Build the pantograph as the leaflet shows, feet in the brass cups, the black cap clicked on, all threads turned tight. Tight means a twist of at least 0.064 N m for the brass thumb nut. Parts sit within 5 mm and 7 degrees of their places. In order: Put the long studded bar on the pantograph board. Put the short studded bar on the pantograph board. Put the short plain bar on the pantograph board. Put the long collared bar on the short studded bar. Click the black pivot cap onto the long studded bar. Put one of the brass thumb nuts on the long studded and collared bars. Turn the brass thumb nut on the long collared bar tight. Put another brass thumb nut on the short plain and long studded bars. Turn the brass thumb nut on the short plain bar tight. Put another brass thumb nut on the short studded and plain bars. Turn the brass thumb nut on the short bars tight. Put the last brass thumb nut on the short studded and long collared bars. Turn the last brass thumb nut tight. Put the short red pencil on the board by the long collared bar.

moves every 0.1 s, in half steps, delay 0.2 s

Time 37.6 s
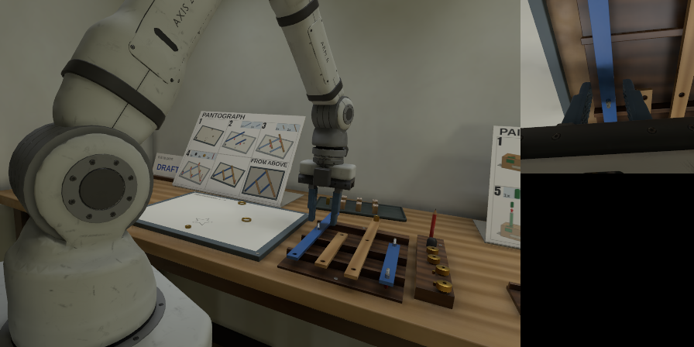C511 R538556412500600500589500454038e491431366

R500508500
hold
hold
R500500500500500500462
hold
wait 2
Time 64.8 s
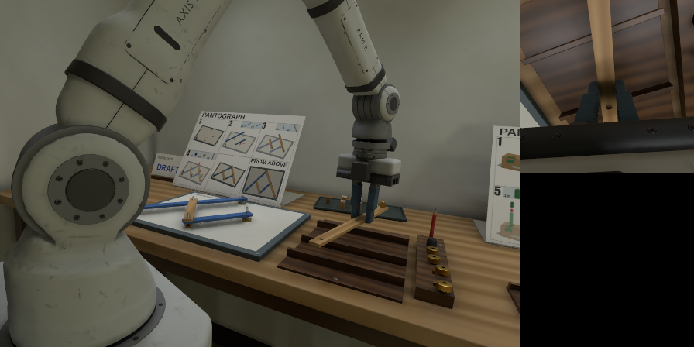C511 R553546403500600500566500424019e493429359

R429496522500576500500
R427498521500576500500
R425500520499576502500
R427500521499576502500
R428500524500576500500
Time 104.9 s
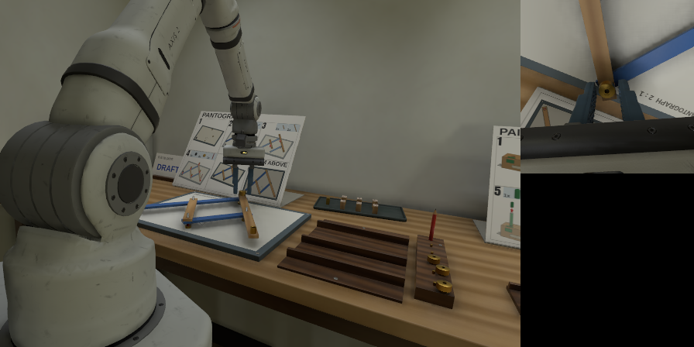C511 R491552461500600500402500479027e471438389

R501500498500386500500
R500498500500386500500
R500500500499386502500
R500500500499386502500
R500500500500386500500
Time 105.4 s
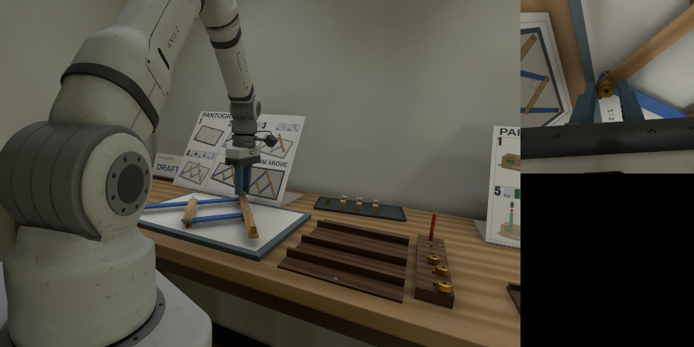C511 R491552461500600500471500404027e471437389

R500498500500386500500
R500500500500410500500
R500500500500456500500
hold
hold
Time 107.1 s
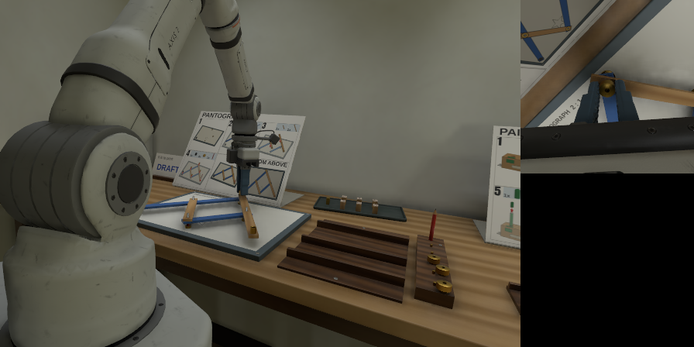C511 R491552461500600500514500401019e471438389

R500500500500602500500
R500500500500600500500
R500498500500600500500
R500498500501578498500
R500500500501538498500
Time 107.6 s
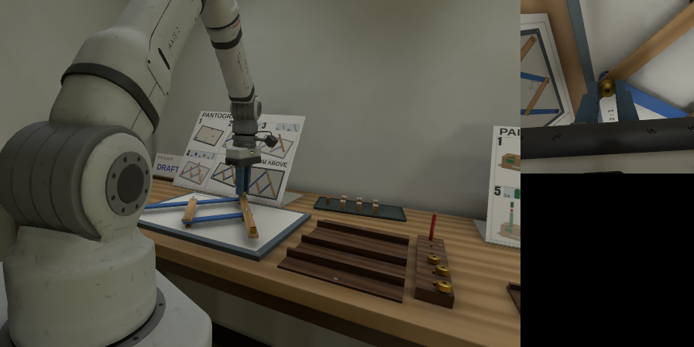C511 R491552461500600500428500430019e471438389

hold
hold
hold
R500498500500500500517
hold
hold
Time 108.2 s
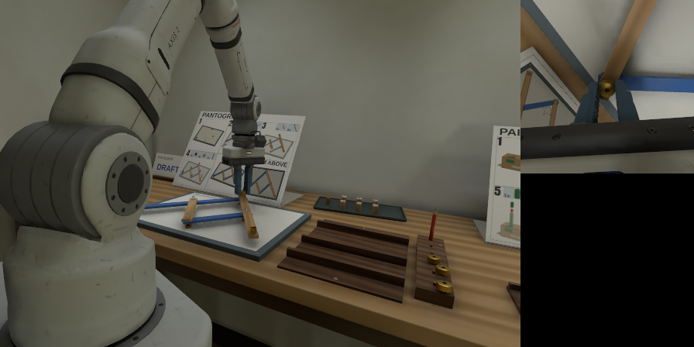C511 R491552461500600500418500443019e471437389

hold
hold
hold
R500494500
R500484500
R508470490500496500500
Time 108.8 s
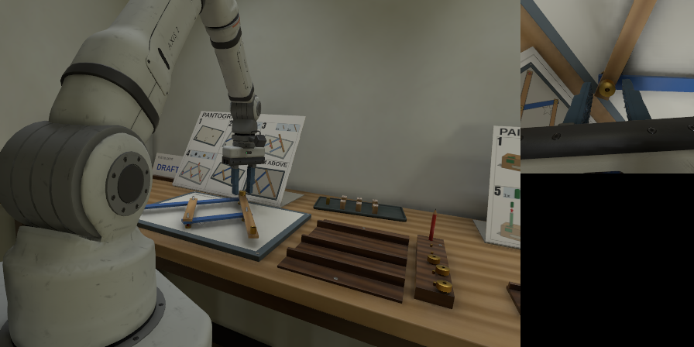C511 R491552461500600500418500443036e471437389

R522460476500486500500
R545466455499472502500
R572480432499460502500
R589492415500454500500
R593498410500452500500
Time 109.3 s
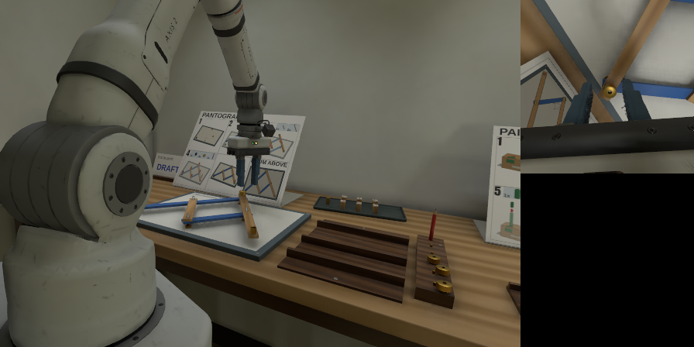C511 R501544451500600500430500428036e474432380

R593500410500452500500
R595500411500452500500
R594500408499452497500
R593500410499452497500
R593500410498452499500
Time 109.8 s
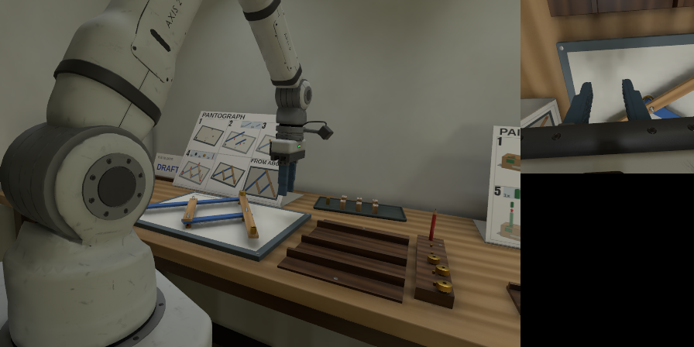C511 R526544427500600501469501405036e483428367

R596500409498452499500
R595500411498452499500
R593500410498452499500
R593500410500452500500
R596500409500452500500
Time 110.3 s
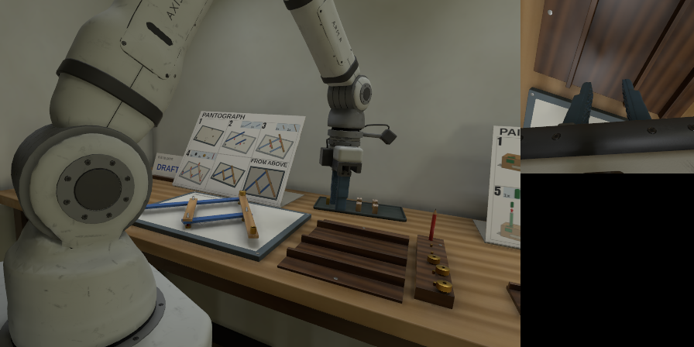C511 R552544402500600500514500401036e493429358

R595506411499452497500
R591512415499452497500
R575520429498458499500
R552528449498470499500
R530526473498482499500
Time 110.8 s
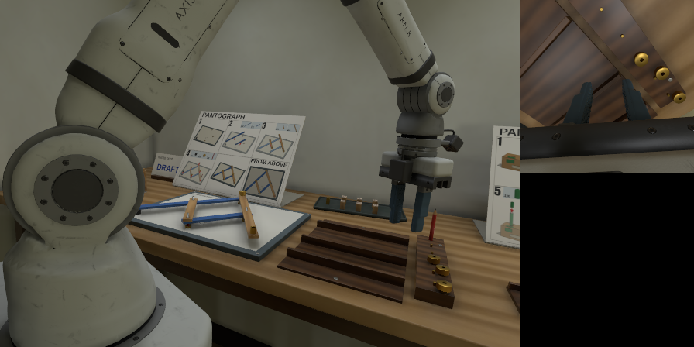C511 R576546379500600501555501416036e506433351

hold
R503502499501498498500
hold
R500500500
R500508500
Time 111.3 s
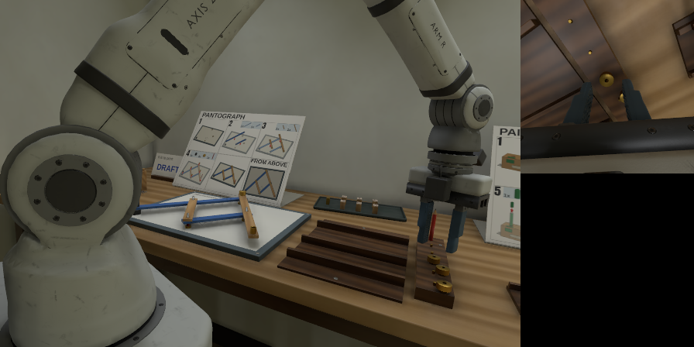C511 R580549376500600501562500421036e510435350

R499520502
R499526502
R499526502
R500522500
R500514500
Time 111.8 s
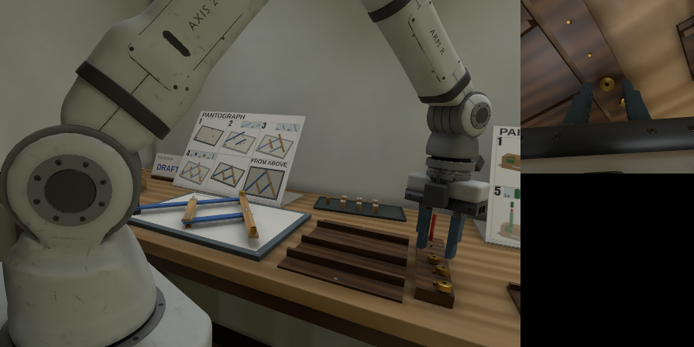C511 R580554376500600500561500421036e512437351

R500506500
hold
hold
hold
R500500500500500500475
hold
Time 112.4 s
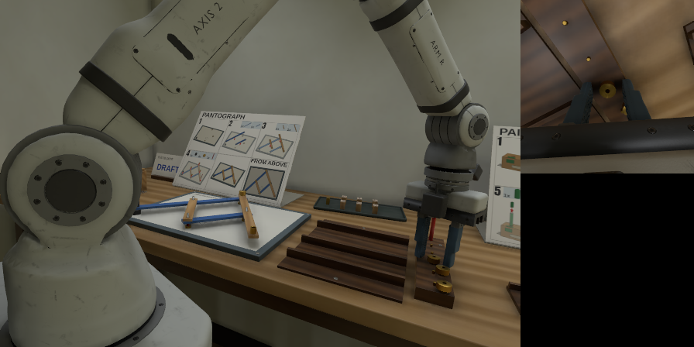C511 R580557376500600500561500421036e513438351

hold
hold
hold
hold
R501494498
R501482498
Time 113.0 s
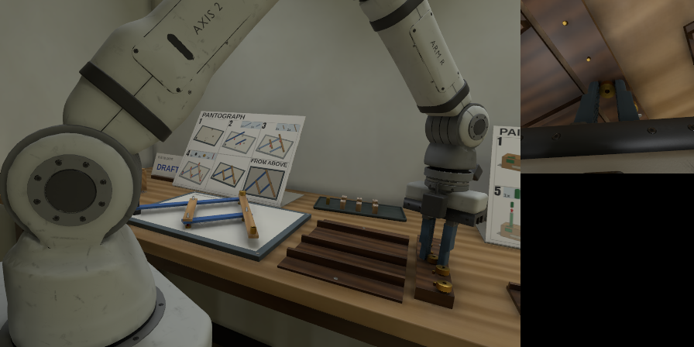C511 R580557376500600500561500421019e513438351

R495468502500492500500
R484456509500476500500
R462454521500452500500
R433458538500428500500
R411470551500412500500
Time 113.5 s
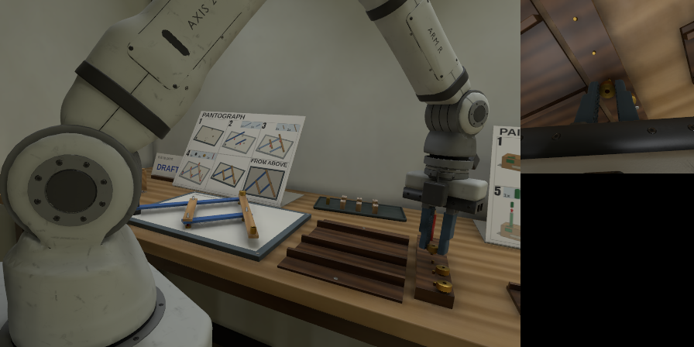C511 R577549377500600501571500430019e506434350

R400486558499408502500
R395498560499408502500
R395500560500408500500
R395498560502408501500
R395500560501408503500
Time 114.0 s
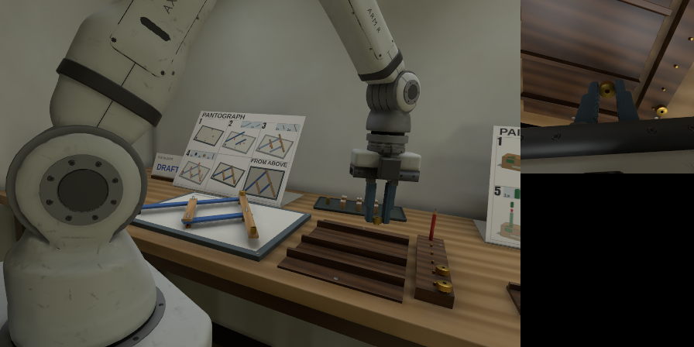C511 R549544393501600500599499514019e490426354

R395500560499408502500
R394500562499408502500
R394500562501408503500
R395500560502408501500
R395500560502408501500
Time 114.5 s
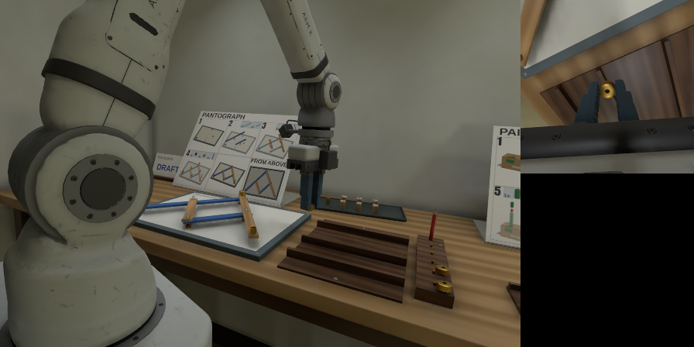C511 R520544410500600499553500585019e477423357

R394500562501408503500
R396500562499408502500
R394500562499408502500
R394500562501408503500
R396500562501408503500
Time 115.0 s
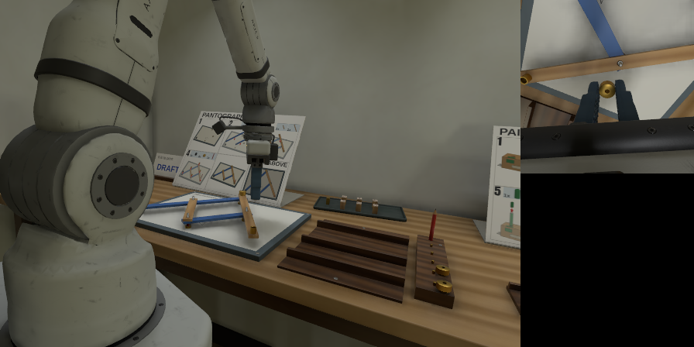C511 R491544426501600499468501595019e467423362

R397500561501410503500
R399500559501412503500
R416500551501426503500
R438500538500446500500
R463500522500468500500
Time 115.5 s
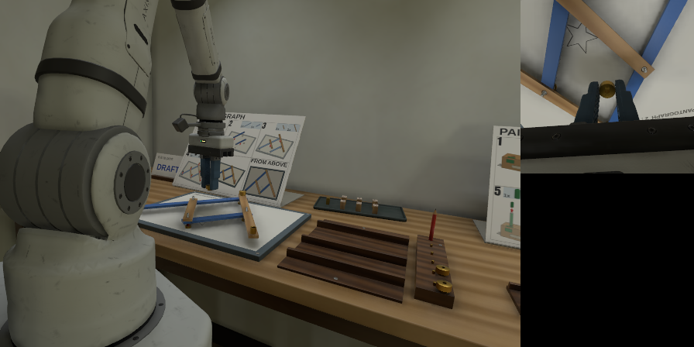C511 R466544440500600500412500547019e458425371

R484500509501486503500
hold
hold
hold
R502512501
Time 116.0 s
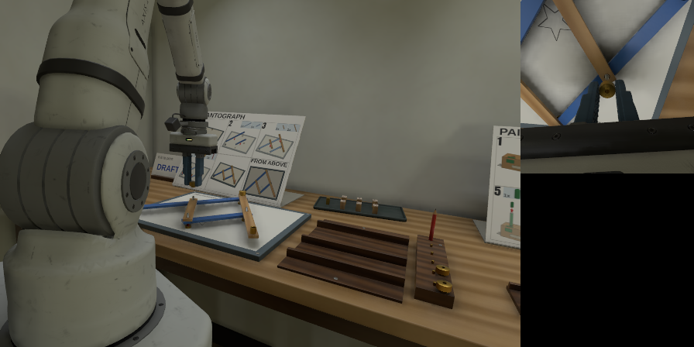C511 R460544444500600500404500528019e457426372

R502524501
R501528503
R500522500
R500518500501500498500
R500514500
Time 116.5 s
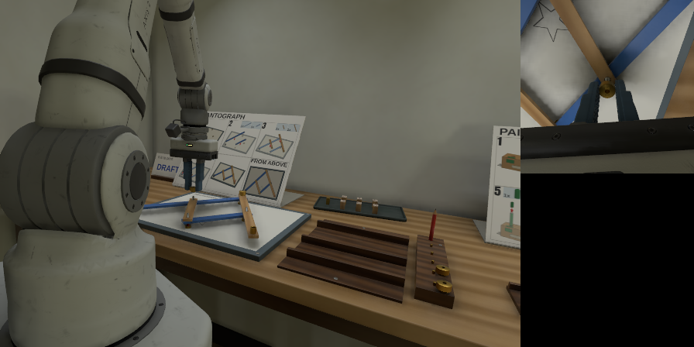C511 R460549444500600500404500528019e457428376

R500512500
R500510500
hold
hold
R500502500500550500500
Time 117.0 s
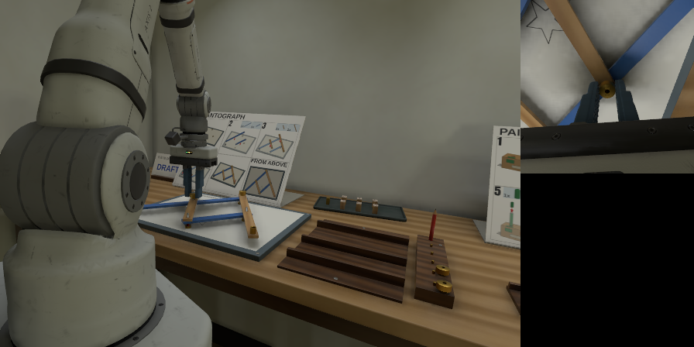C511 R460552444500600500404500528019e457429378

R500502500500600500500
R500502500500618500500
R500502500500618500500
R500502500500620500500
R500502500500620500500
